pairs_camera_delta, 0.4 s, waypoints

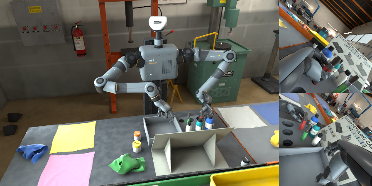R 170 161 1328, 3 87 49, 79 28 -55, 74, tips 16 2 123, 28 92 125, 6 93 125, -13 40 67. L 432 165 1398, -75 49 -44, -63 -35 70, 17, tips 16 -31 124, 25 -65 125, 6 -64 124, -14 -43 56. Base. Camera 1782, -4 -87 -50

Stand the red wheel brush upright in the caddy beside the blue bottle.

R: position x=+0 y=+0 z=+0 grip=+1 thumb thumb_x=+0 thumb_y=+0 thumb_z=+0 index index_x=+0 index_y=+0 index_z=+0 middle middle_x=+0 middle_y=+0 middle_z=+0 ring ring_x=+0 ring_y=+0 ring_z=+0 | L: position x=+1 y=+9 z=+5 rotation rx=+0.1 ry=-0.1 rz=+0.0 grip=-15 thumb thumb_x=+2 thumb_y=-20 thumb_z=-6 index index_x=-1 index_y=+9 index_z=-3 middle middle_x=+0 middle_y=+12 middle_z=-5 ring ring_x=+0 ring_y=+0 ring_z=+0
